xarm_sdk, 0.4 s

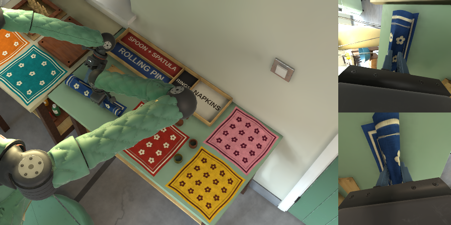R 625 -115 17, 0 0 -100, -99 14 0, 30. L 685 2 56, -71 19 -68, 66 -17 -73, 14. Base. Camera -161 -813 1809, 43 19 -88, 42 -91 0
right.set_servo_cartesian([625.4, -115.1, 17.5, 179.9, 0.1, -97.8])
right.set_gripper_position(229)
left.set_servo_cartesian([685.3, 2.2, 56.3, -133.0, -0.1, 75.0])
left.set_gripper_position(108)
base.move(0.0, 0.0, 0.0)

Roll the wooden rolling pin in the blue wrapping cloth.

right.set_servo_cartesian([621.6, -113.5, 17.4, 179.9, -0.1, -98.7])
right.set_gripper_position(192)
left.set_servo_cartesian([678.9, 3.8, 65.6, -143.4, 0.2, 74.9])
